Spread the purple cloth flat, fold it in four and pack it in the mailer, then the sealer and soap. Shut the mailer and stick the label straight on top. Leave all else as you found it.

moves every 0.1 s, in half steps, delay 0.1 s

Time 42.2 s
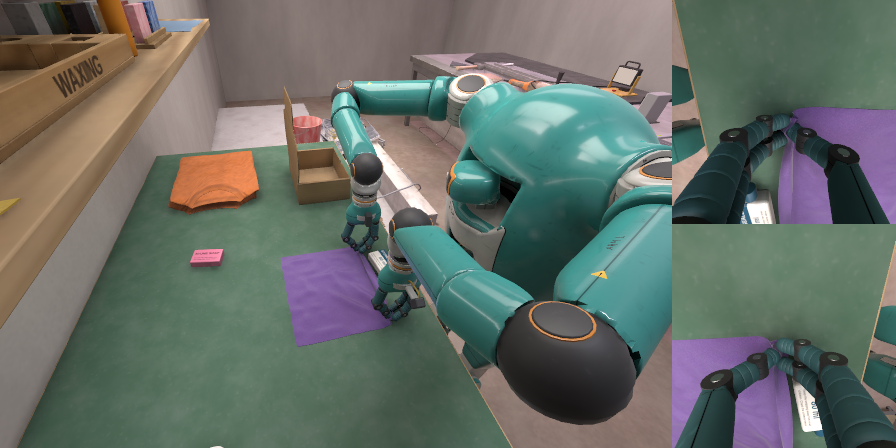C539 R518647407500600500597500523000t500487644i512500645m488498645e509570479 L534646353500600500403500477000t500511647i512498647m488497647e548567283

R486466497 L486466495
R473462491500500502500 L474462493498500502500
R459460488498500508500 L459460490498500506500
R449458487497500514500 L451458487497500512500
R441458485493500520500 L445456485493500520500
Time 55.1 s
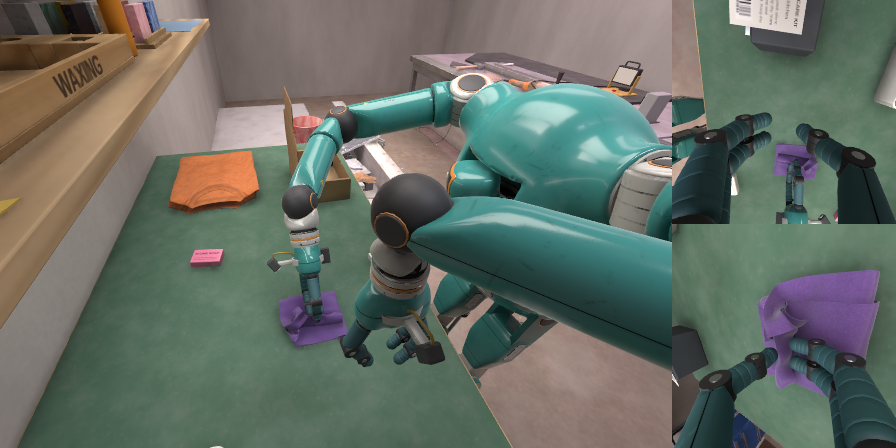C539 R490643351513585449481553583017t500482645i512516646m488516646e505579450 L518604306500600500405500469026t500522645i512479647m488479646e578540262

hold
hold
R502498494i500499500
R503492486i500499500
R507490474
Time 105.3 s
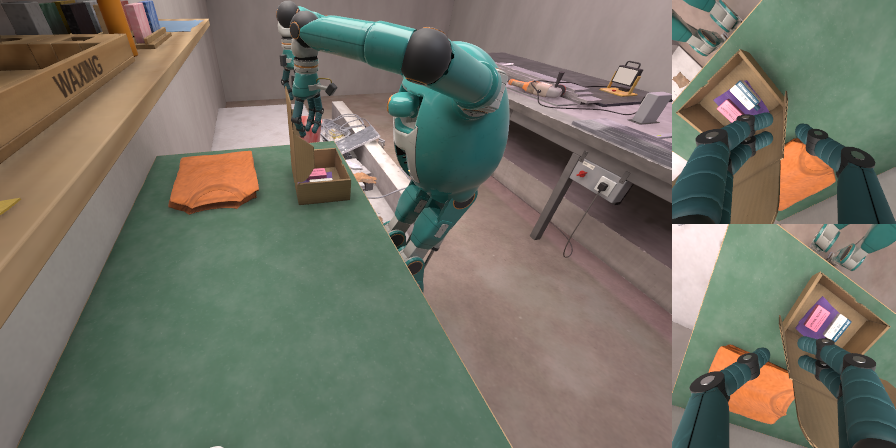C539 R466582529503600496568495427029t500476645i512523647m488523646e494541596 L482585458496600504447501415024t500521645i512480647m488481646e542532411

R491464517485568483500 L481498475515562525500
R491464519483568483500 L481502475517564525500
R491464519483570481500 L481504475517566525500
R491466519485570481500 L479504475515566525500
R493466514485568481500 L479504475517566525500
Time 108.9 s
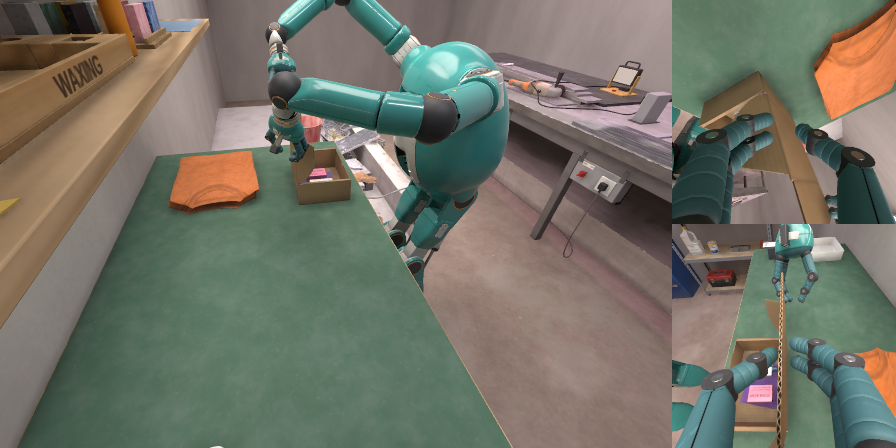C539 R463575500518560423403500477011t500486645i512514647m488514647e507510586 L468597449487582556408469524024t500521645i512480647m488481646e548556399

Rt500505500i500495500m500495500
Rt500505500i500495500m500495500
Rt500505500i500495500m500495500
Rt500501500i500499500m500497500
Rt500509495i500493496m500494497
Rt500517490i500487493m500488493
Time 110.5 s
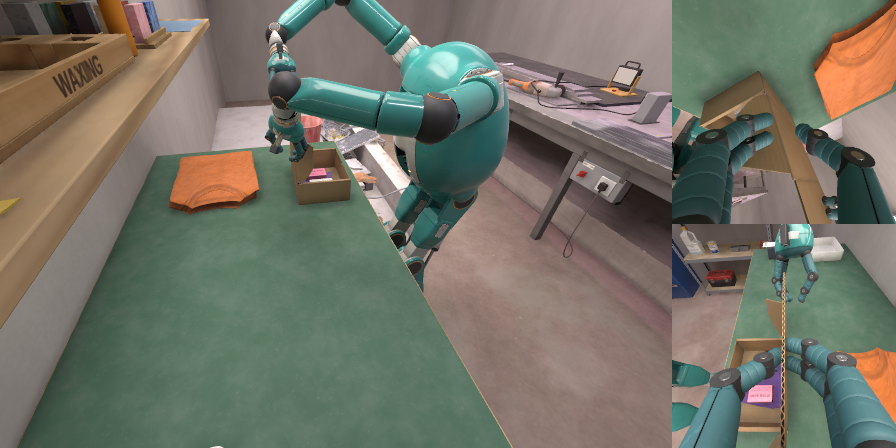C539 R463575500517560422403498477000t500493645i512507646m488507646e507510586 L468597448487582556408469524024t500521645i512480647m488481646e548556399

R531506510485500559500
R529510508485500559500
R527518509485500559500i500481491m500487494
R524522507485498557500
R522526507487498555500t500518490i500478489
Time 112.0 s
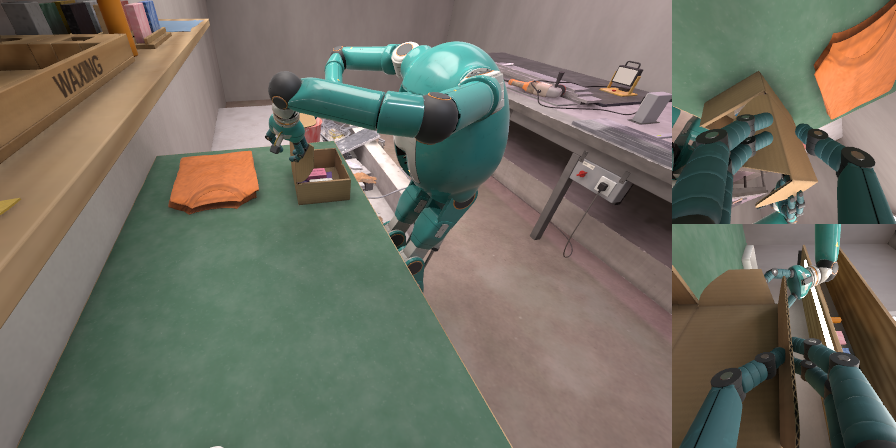C539 R476588503460493408511401503000t500495644i512511647m488507646e506571628 L468597448487582556408469524024t500521645i512480647m488481646e548556399

R486540501485502557500e511588483
R486536499487502555500e505562476
R486534499487500551500
R492522498493500524500
R500504500507500484500
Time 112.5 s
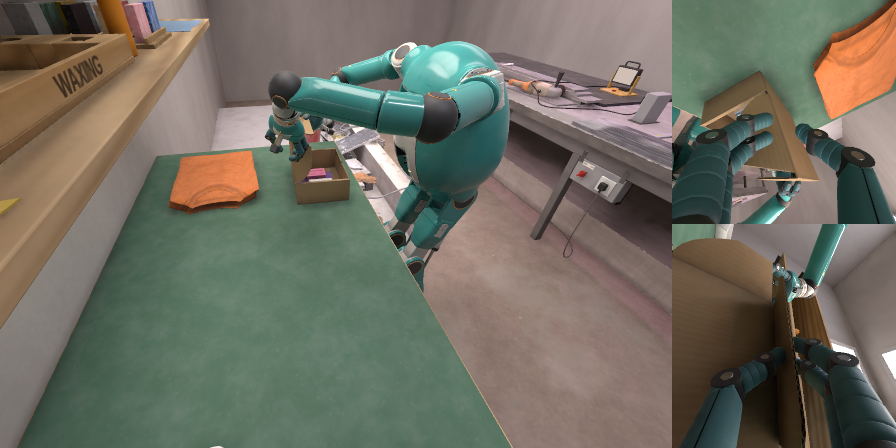C539 R473595502471464411557419514000t500495644i512511647m488507646e508591622 L468597448487582556408469524024t500521645i512480647m488481646e548556399

R506488504514500455500
R510482503515500445500e506460530
R510480503517498443500e495436522
R508478502517498443500e487414515
R504478502517498443500e484400507
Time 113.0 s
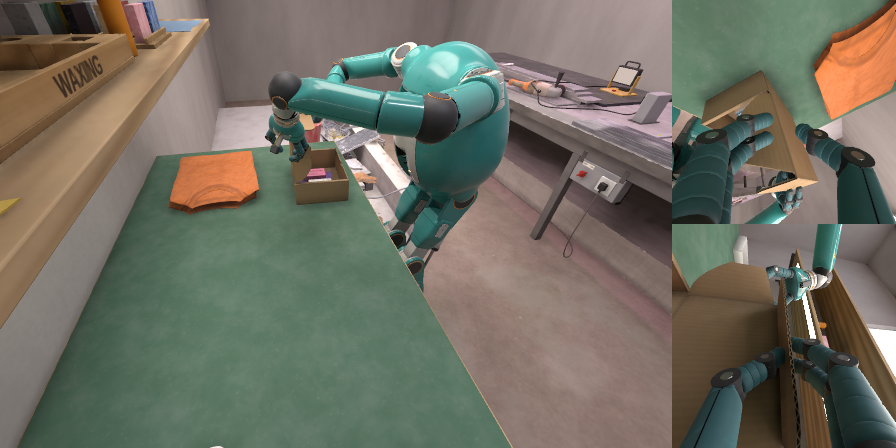C539 R475590503461488409519402505000t500494644i512510647m488507646e509582627 L468597449487582556408469524024t500521645i512480647m488481646e548556399

R500478500517498441500e488390499
R496476500517500441500e494386492
R494474498517500441500e499382490
R494480498513500451500e501402486
R496488500507500474500
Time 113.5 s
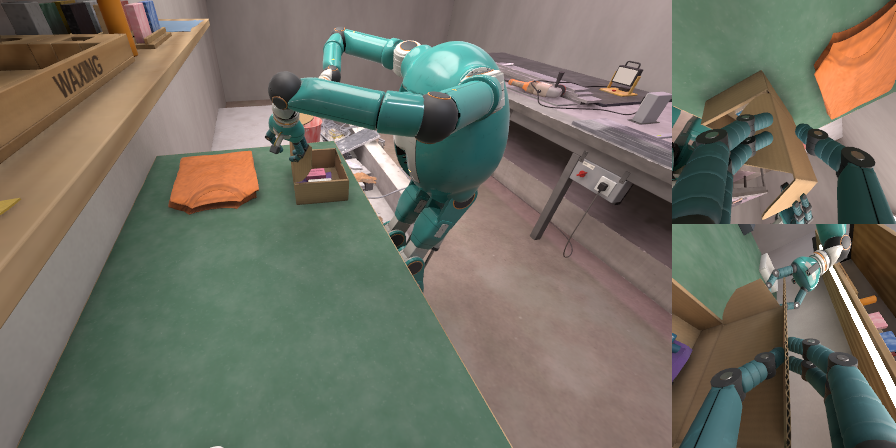C539 R475583503463521409466406492000t500494644i512509647m488507646e506553627 L468597449487582556408469524024t500521645i512480647m488481646e548556399

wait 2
R500500500
Rt500512494i500490496m500490496
Rt500502499i500498499m500498499
Rt500499500i500501500m500501500
Rt500498500i500502500m500502500
Rt500497500i500503500m500503500
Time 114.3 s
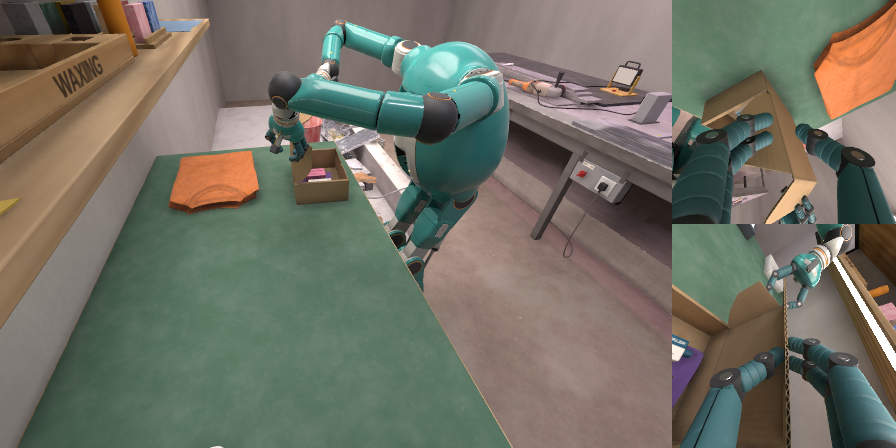C539 R474583503465525410459409491001t500492645i512511647m488509646e506546626 L468597449487582556408469524024t500521645i512480647m488481646e548556399

Rt500493500i500506500m500506500
Rt500485500i500512499m500514500
Rm500511500
Ri500507499
hold
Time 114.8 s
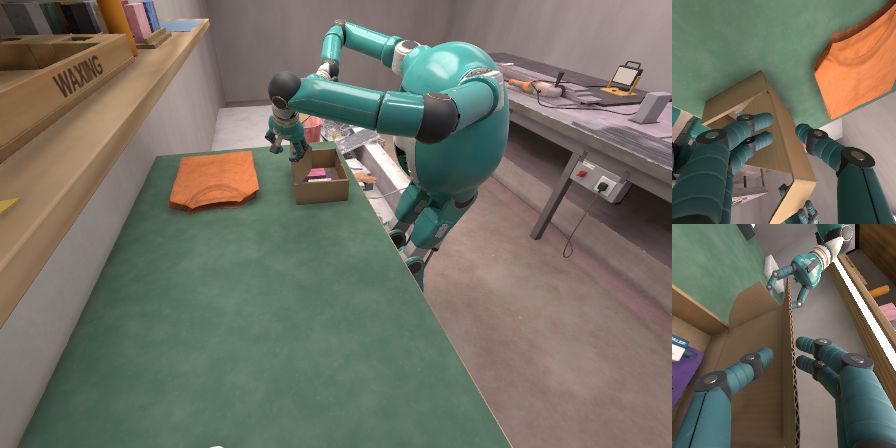C539 R474583503465525410459409491026t500478645i512522646m488521646e506546626 L468597449487582556408469524024t500521645i512480647m488481646e548556399

hold
Rt500499501
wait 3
R509494526t500493500i500507501m500508501 Lt500507500i500493500m500493500
R519486551t500489500i500511501m500512501 Lt500514500i500486500m500485500
R524480569
R526480575m500506500 Lm500491500
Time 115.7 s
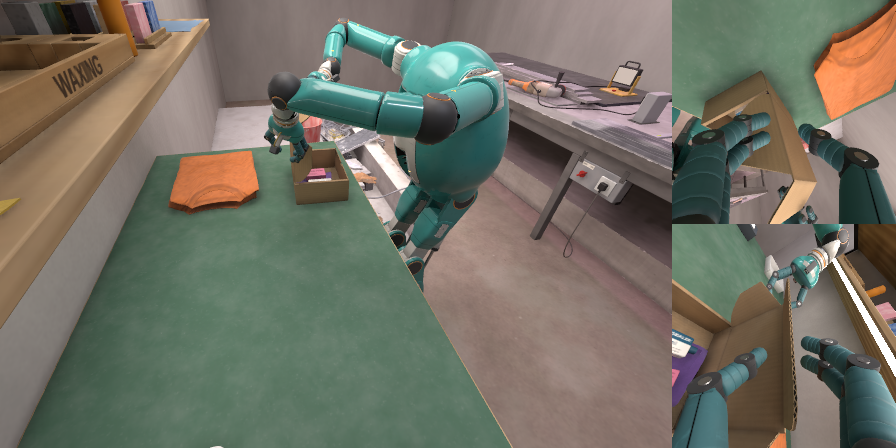C539 R476581508465525410459409491041t500470646i512528647m488528647e511545631 L468597448487582556408469524035t500527645i512475647m488475646e548556399

R522482573500494506500
R513484563501490512500
R499494546503486518500
R488502529505482522500
R483504521505480524500
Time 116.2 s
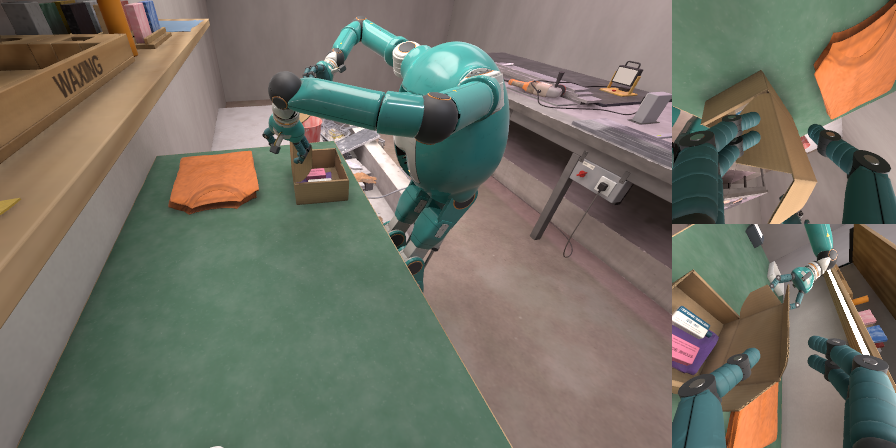C539 R481577526469524408468406487052t500465646i512534647m488534647e529546646 L468597449487582556408469524052t500535645i512466647m488466646e548556399

R483502519503482524500e504526508
R481502523504478528500e504520508
R474504531506468542500
R466508542509458554500
R462512546511456557500
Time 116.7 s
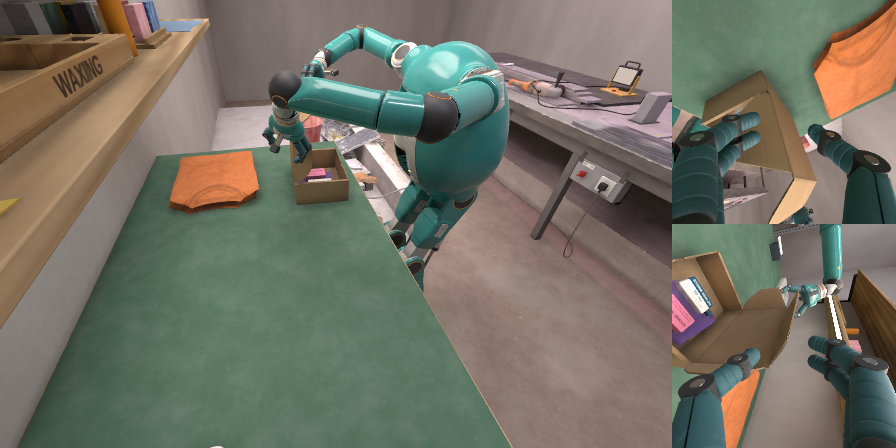C539 R477578533484523404500403477052t500465646i512534647m488534647e530553648 L468596448487582556408469524052t500535645i512466647m488466646e548556399

R462508544511454559500
R464508536511454559500
R465510526511454557500
R466514508511454557500
R468516492511454559500
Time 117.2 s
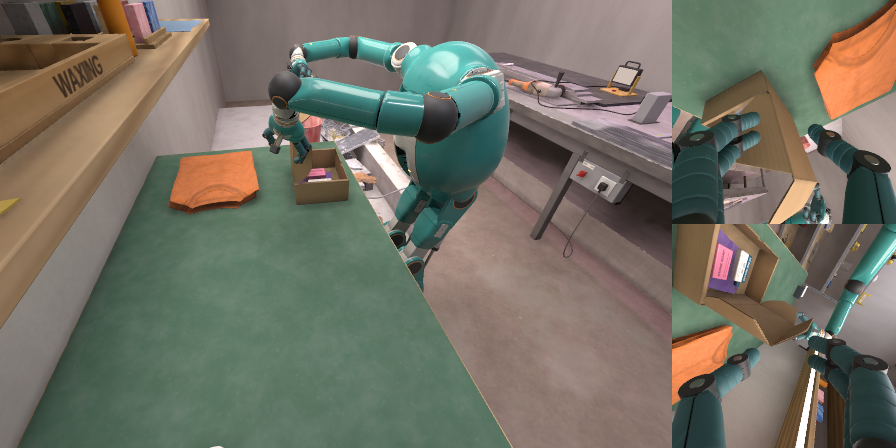C539 R467581544511533406560422480052t500465646i512534647m488534647e521562643 L468597449487582556408469524052t500535645i512466647m488466646e548556399

R469516484511456559500
R469516484511456559500
R469518484511454559500
R469516484511456559500
R469516484511456559500
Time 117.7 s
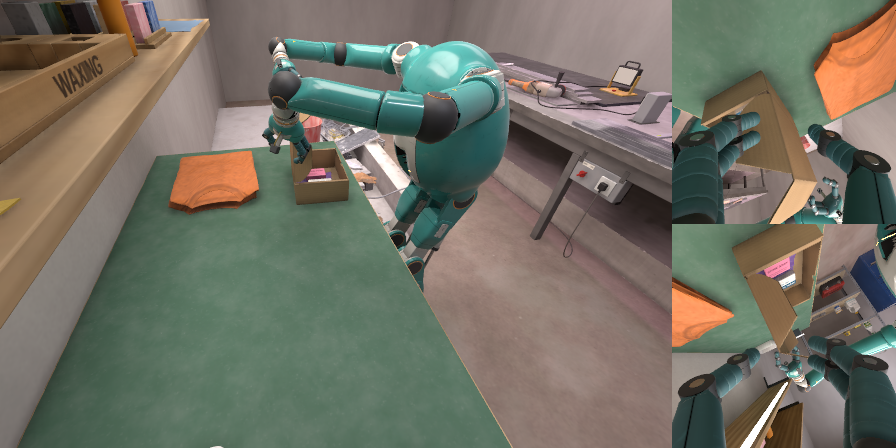C539 R459586542526554420594468509052t500465646i512534647m488534647e506567627 L468597449487582556408469524052t500535645i512466647m488466646e548556399

R469516486511456559500
R469518486511454559500
R471518484511456557500
R477518479511460553500
R485520475509468546500
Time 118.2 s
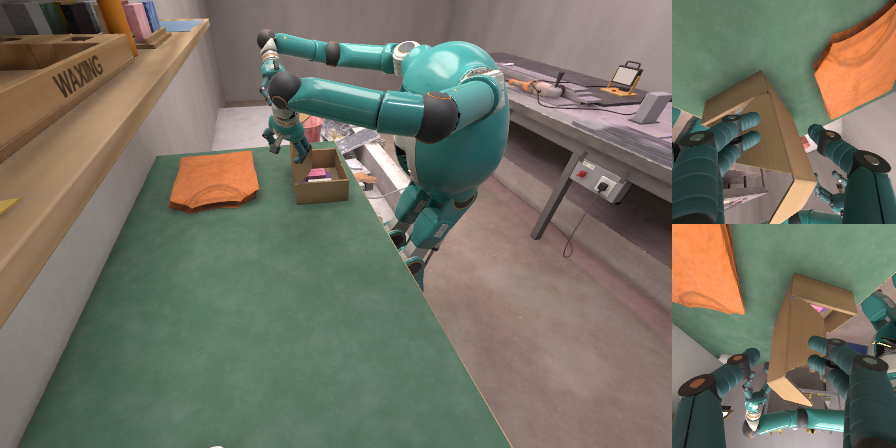C539 R450591538521575438586517549052t500465646i512534647m488534647e498565615 L468597449487582556408469524052t500535645i512466647m488466646e548556399

R496524466505482526500
R504522466502494508500
R505512480
R502504494
hold
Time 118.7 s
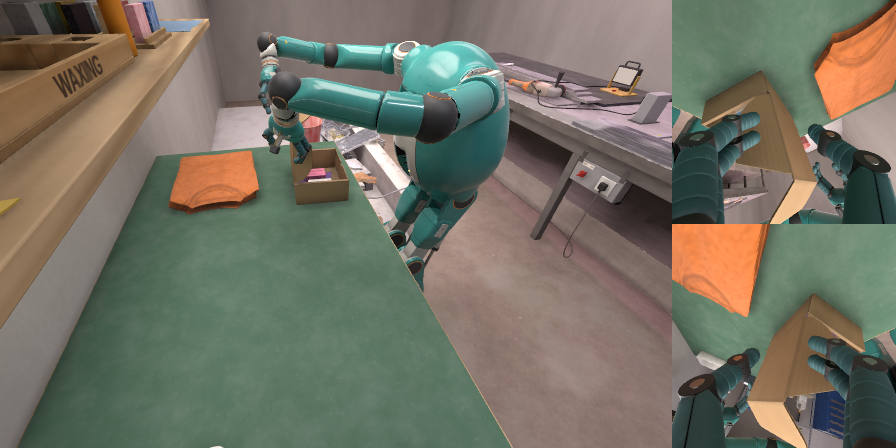C539 R448597531513582445572531563052t500465646i512534647m488534647e496565610 L468597448487582556408469524052t500535645i512466647m488466646e548556399

hold
R520500495498504500500 L501500516500504500500
R540500492500510500500 L502500532500510500500
R549502489500510500500 L508502540500510500500
R547504485500508500500 L512506541500508500500
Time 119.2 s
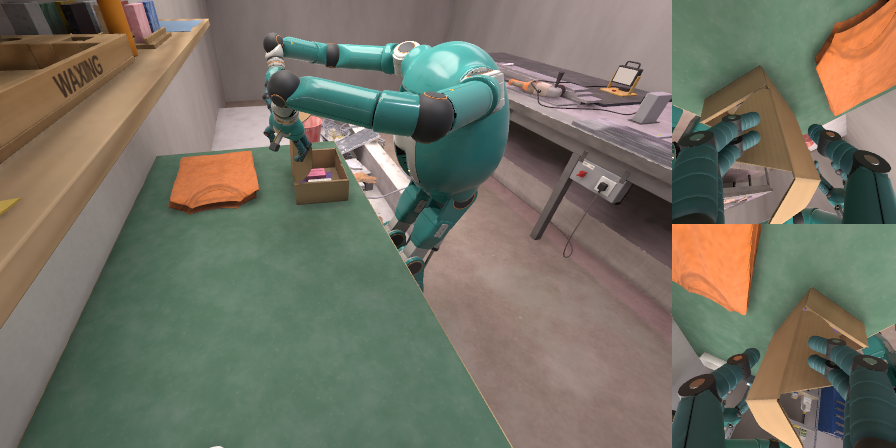C539 R454597529510582444574531559052t500465646i512534647m488534647e497566613 L469597453490582556409469529052t500535645i512466647m488466646e546556400

R541508476 L516510541
R536514468 L518512543
R532514468498500500500 L518514539502500502500
R533516474498500502500 L520516535500500504500
R537518486498500506500 L527518525498500506500
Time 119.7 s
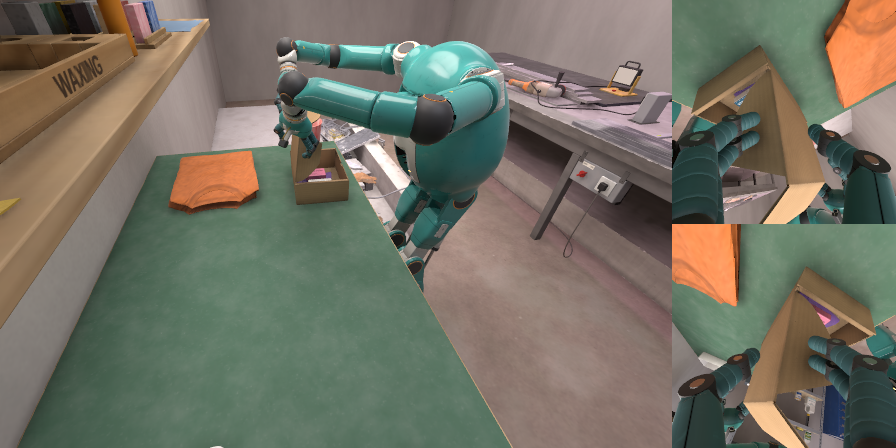C539 R464600522508582443576532557052t500465646i512534647m488535647e499567616 L474600464491582557410469531052t500535645i512466647m488465646e546557400

R540522500498500508500 L537522516498500508500
R540522506497500510500 L541522510499500512500m500502500
R540522508497500512500e520498535 L540522508499500514500
R540526508499500512500m500498499 L538524506499500514500
R540530508499500512500t500502499 L538528506499500514500
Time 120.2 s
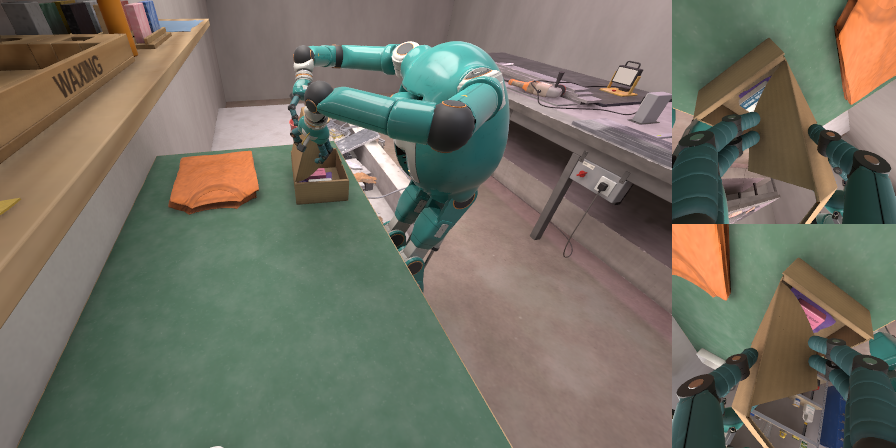C539 R474606522500582442572540557054t500463646i512534647m488535647e503568623 L483606467482582555414460532052t500535645i512466647m488466646e555559394

R538532506497500514500t500503499 L536530506499500514500
R534534506497500514500 L534534506497500512500e533498484
R530538506497500514500i500497499m500497500 L530538506497500514500
R526540505497500514500t500508499i500493499m500494500 L526538505499500514500m500502500
R522540505497500512500t500512498i500490498m500491499 L522540503499500512500t500498500
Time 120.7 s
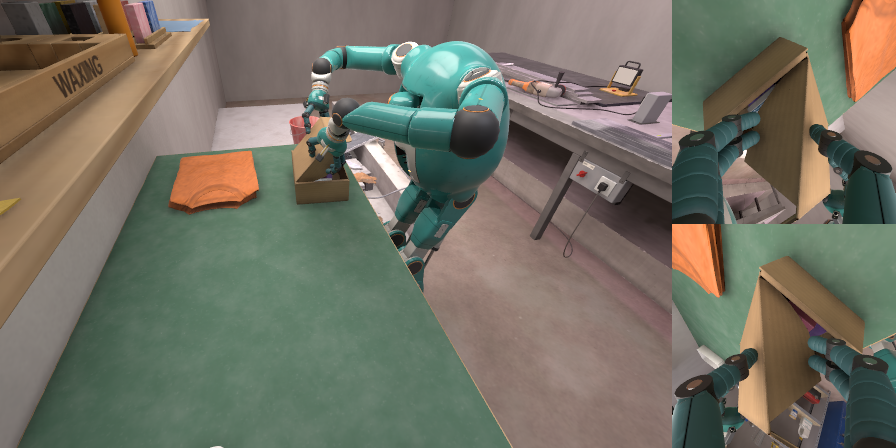C539 R483615524489579440566551556053t500463645i512533647m488534646e508570630 L492615469471579553420449533053t500536645i512466647m488465647e564559389

R516536503499500512500t500508499i500495499m500493499 L516536501497500512500
R508524504t500505500m500496500 L510524501498500508500
Lm500503500
R500502500t500501500i500502501m500499500
Rt500500501 Lt500498500
R498500502t500499500m500499500 Lm500503500
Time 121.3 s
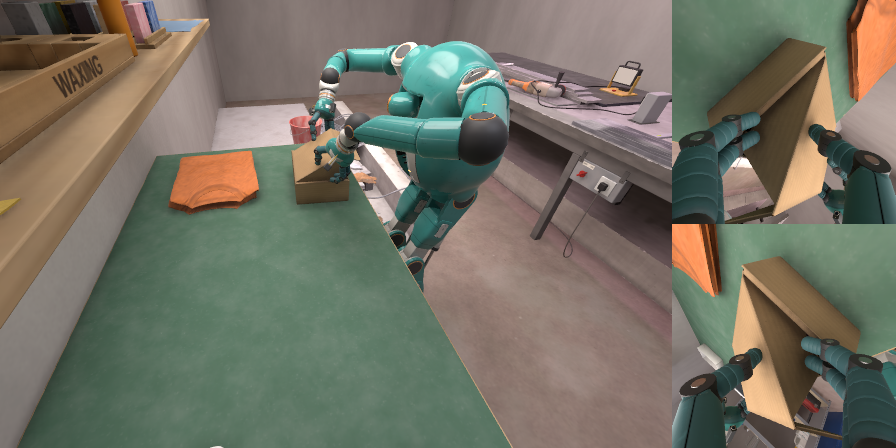C539 R486621524483578439562556555044t500468645i512527646m488531647e511573633 L495621469465578553424444533053t500535645i512466647m488465647e569562387

R497490516500502500500t500501500i500499500m500499500
R496474530502504500500t500500499i500499499m500501500
R502454538512516495500t500499500i500501499m500502500 Lm500503500
R508440540523530489500t500494500i500508500m500506500
R518432533529540484500t500486501i500517501m500514500
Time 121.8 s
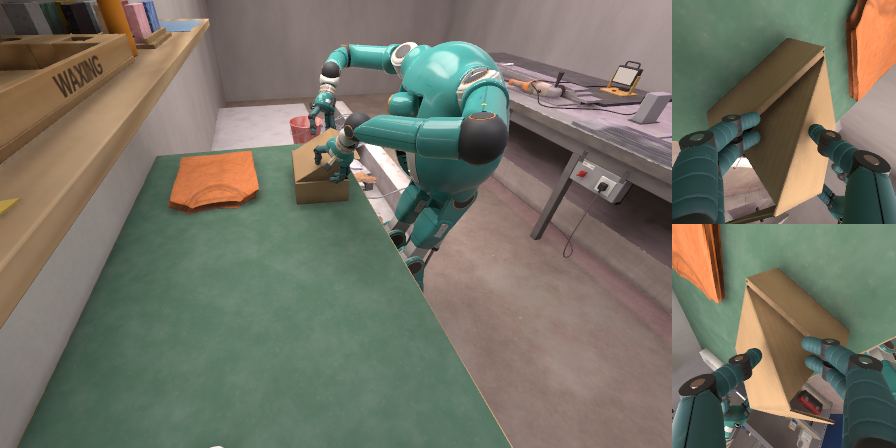C539 R486615530481580443566553554045t500467645i512527646m488531647e513568636 L495621469465578553424444533052t500535646i512466647m488466647e568562387

R527428525533544484500t500486500i500519501m500515500e461442454
R535430510537546484500e444444427
R538438492537546484500t500495500
R534458460529538486500 Lm500502499
R528484432523530489500
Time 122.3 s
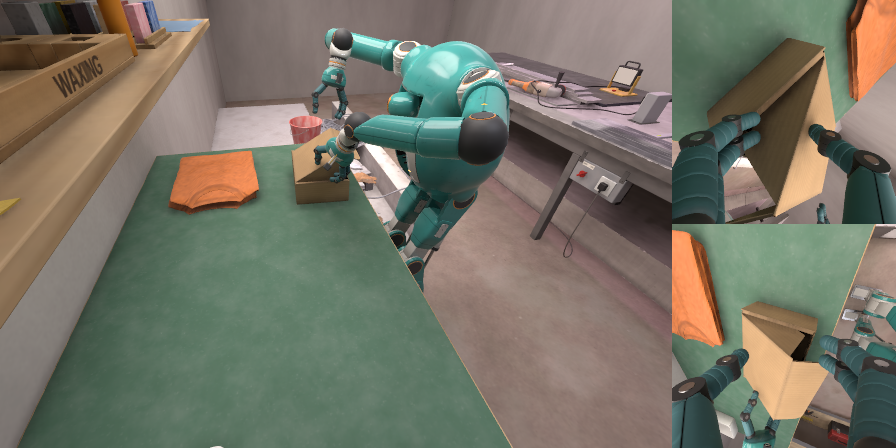C539 R494597535478595478590529533078t500452645i512547647m488547647e502553621 L495621469465578553424444533052t500535646i512466647m488466647e568562387

R523500411520524491500
R520508399514518493500 Lt500497500
R520514395508510498500
R519516401504504500500
R514522423
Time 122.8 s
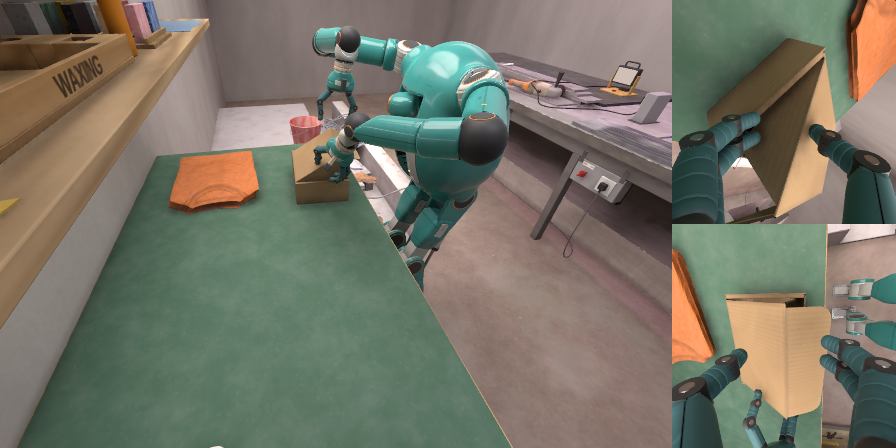C539 R500597511483598497597517517079t500451646i512548647m488548647e490551584 L495621469465578553424444533052t500536646i512466647m488466646e568562387

R509528449
R503534474
R497540488 Lm500501500
R494546496
R492546498 L500498498
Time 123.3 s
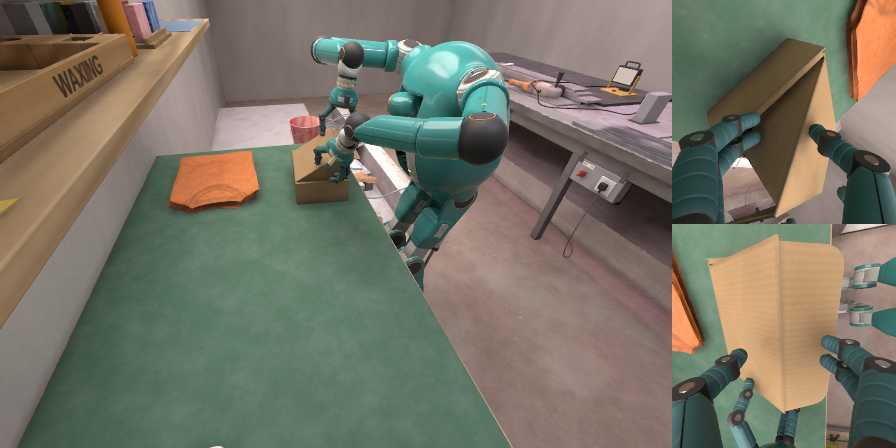C539 R502605499483599498597517517079t500451646i512548647m488548647e489555570 L495621469465578553424444533052t500536646i512466647m488466646e568562387

R488542499 L501488484t500497499
R484536497 L500474468
R488524499 L486456459t500500499
R494510498 L468448460496504500500t500502500m500500501
L443460477484520499500m500499500
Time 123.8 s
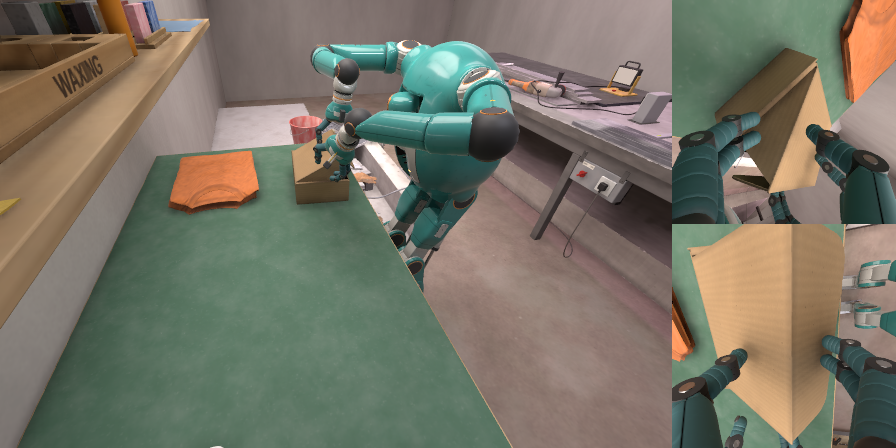C539 R499615498483599498597517517080t500451646i512548646m488548646e489561571 L494615463465578553424444533049t500533645i512466647m488467646e572558386

R496504500 L422480500472538496500
R496504500 L407496519462552494500
R496504500 L401508529456560494500e353494596
R498504500 L404514537454562497500
R498504500i500498501 L412516543454558497500
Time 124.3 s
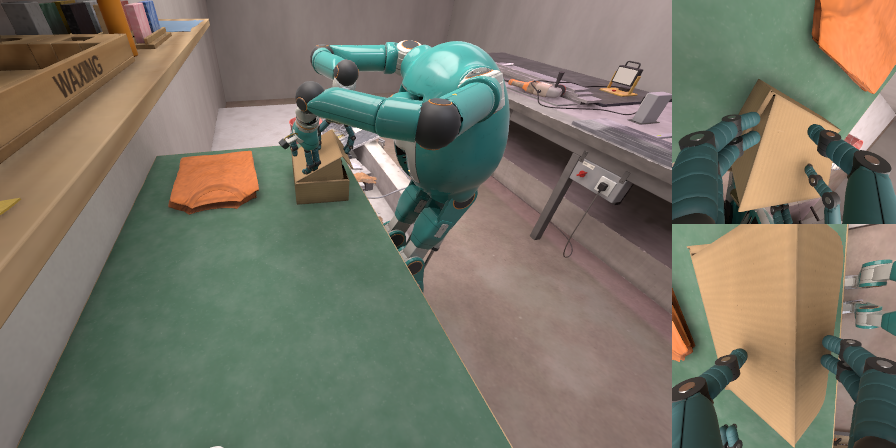C539 R498616498483599498597517517081t500451646i512549646m488549646e489561571 L474611463486591539443460572051t500535645i512466647m488466647e545558401

R496502500 L441524551462546498500
R496504500 L465534562472536500500
Ri500497500 L482542567478528499500
R498504498m500498501 L486542573480526499500
R496504500 L492542569482524499500
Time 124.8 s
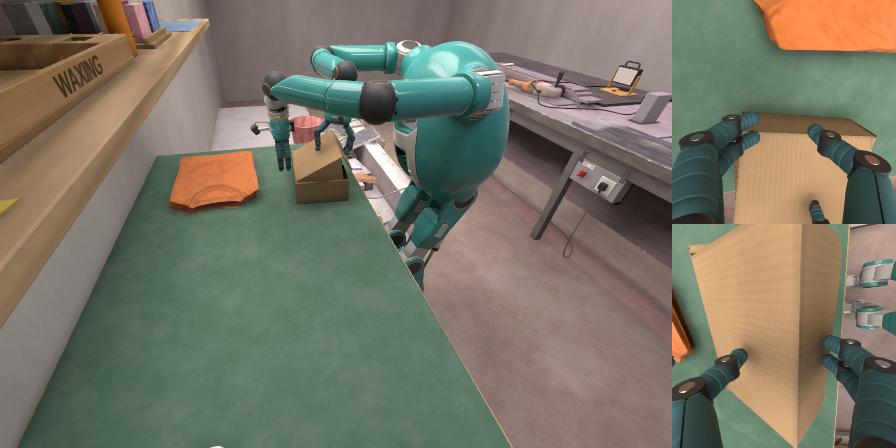C539 R498616498483599498597517517081t500451646i512549647m488549646e489562571 L460619478499599512479488597051t500535645i512466647m488466646e523558430

R496504500i500497500 L495540560484520501500
Rm500498500 L500536540490512501500
R498504498 L505532522494506500500
R496504498i500497500 L510530507
R494506498 L512526503
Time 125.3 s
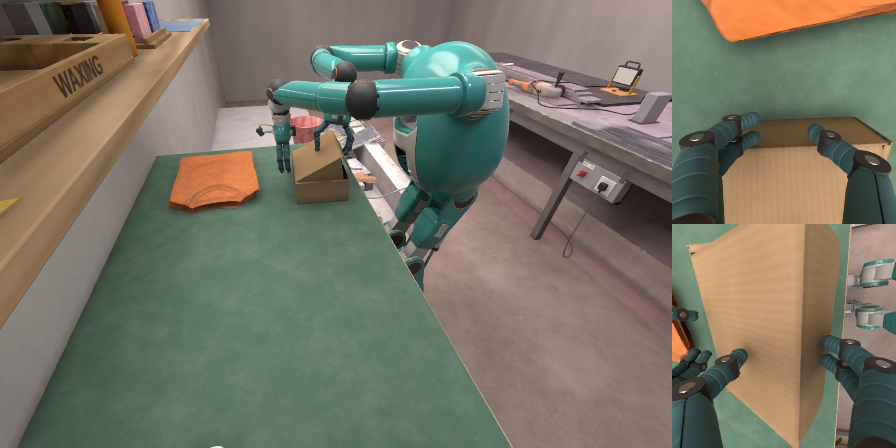C539 R497617498483599498597517517080t500451646i512548647m488548647e489562571 L460629491500600500495500600051t500535645i512466647m488466646e518562446

R488508499 L506514500
R482512497
R484510497 L500502500
hold
Rm500498500
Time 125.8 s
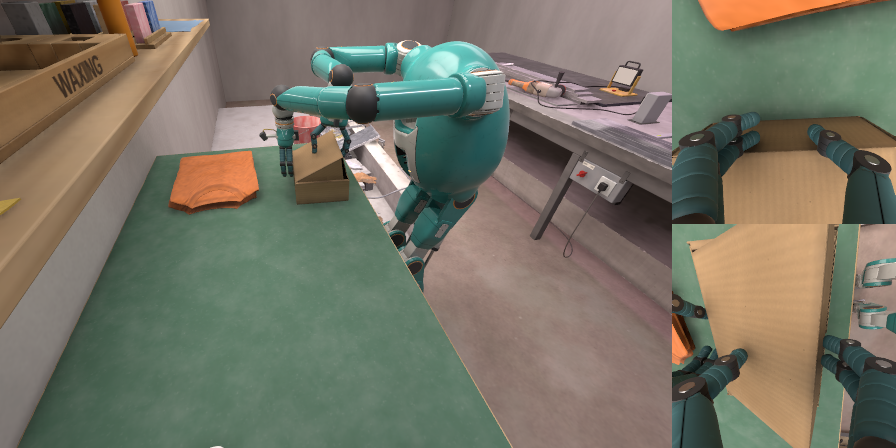C539 R494619497483599498597517517080t500451646i512549646m488548647e489563571 L461633492500600500495500600051t500535645i512466647m488466646e518564445

hold
R498502500m500498499 Lt500496500i500504500m500504500
R504512500 Lt500489500i500512500m500512500
R510524501 Lt500492499i500506499m500506499
R518526503i500496500m500498500 Lt500499500i500502500m500502500
R522526505 Lt500496500i500504500m500505500
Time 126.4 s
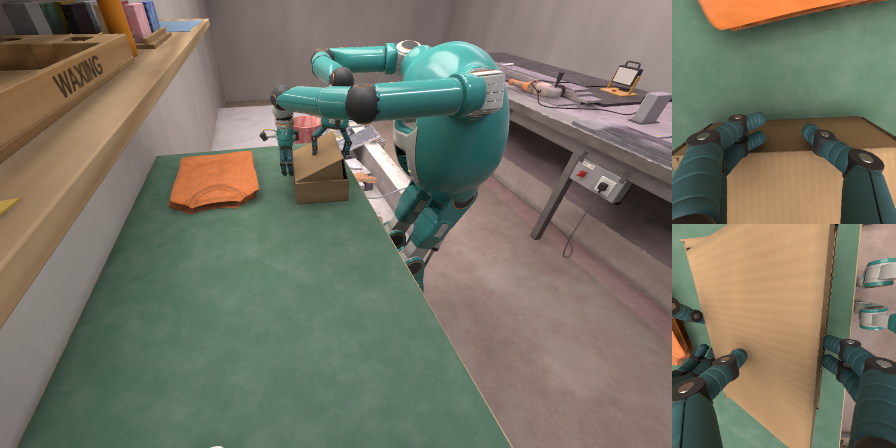C539 R495621498483598498597517517082t500450646i512549646m488548646e489564571 L461633492500600500495500600036t500527645i512474647m488473646e518564445

R524532505t500504500m500499500 Lt500488497i500510498m500510498
R522538505t500509501m500501501e500516500 Lt500498500i500503500m500502500
R518544505t500514502i500501501 Lt500494499i500505499m500505499
R516546505t500520503i500502500 Lt500486495i500512496m500513496
R518540505t500525504i500502500 Lt500478491i500518494m500518494
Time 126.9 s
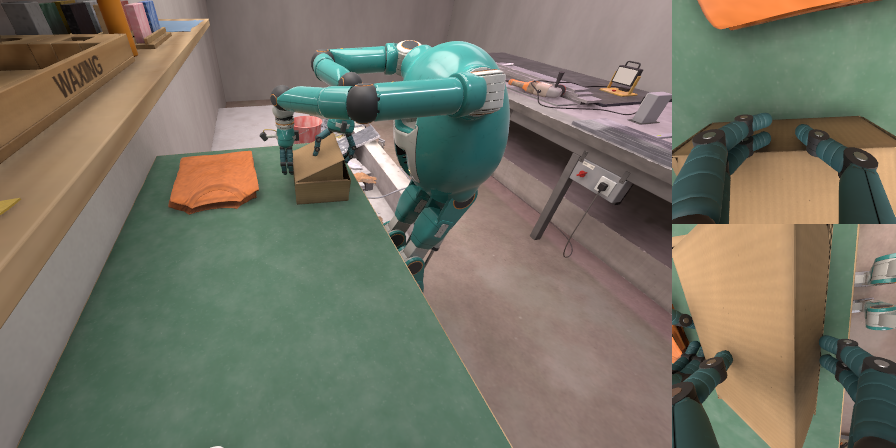C539 R499624498477597496596523516094t500435642i512546647m488548647e489565571 L462633492500600500495500600026t500521644i512479646m488478646e518564445

R520530507505498484500t500530504 Lt500506503i500496502m500497502
R522510507t500535504i500501500 Lm500491504
R519488509t500540504 L498492500m500486504
R501466514507498480500t500542502 L490474499
R473452520505498478500t500521501i500496500m500497500 L482456495m500498500
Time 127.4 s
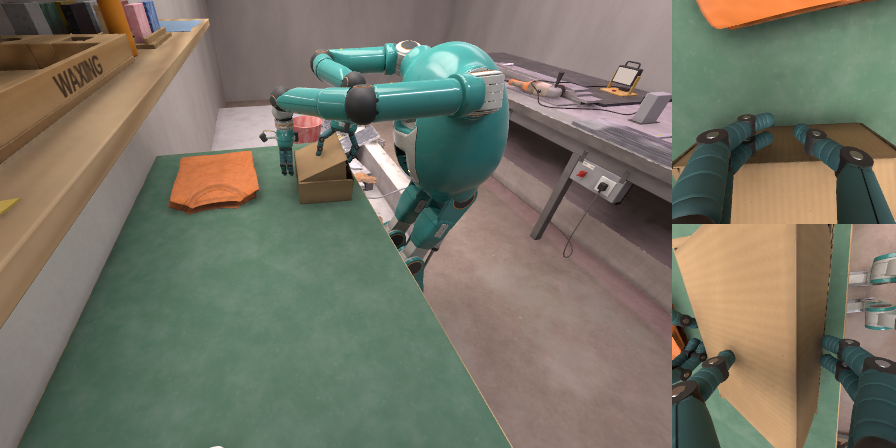C539 R501622498478597496596523516089t500443645i512549647m488548647e489565571 L461633492501600500495500600024t500521645i512480646m488479647e518564445

R442446529505500476500t500502500i500491500m500492500 L487442481t500501500m500502500
R422448534505500476500t500488500 L498438466
R429460528503500480500t500497499i500487500m500487500 L507430454
R449472521503500486500t500493499i500502500m500501500 L513426447502496500500
R473484512i500506500 L521436445504490504500
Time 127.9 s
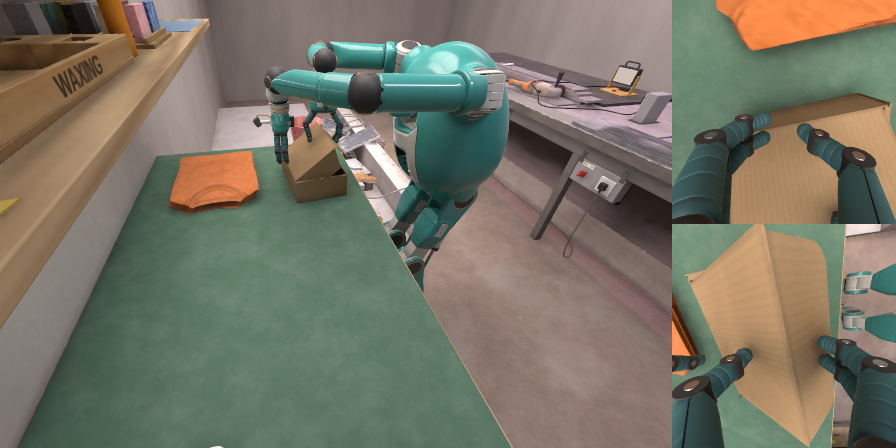C539 R488609506497600499599503517071t500456646i512542647m488545647e489559580 L459617485500600500495500600028t500523646i512479647m488478647e520555440

R490496503t500494500m500506500 L525450445506480508500
L533470446511468513500
Rm500501500 L539484448513458517500
L543494450515450521500
Rm500499500 L543498450517448523500
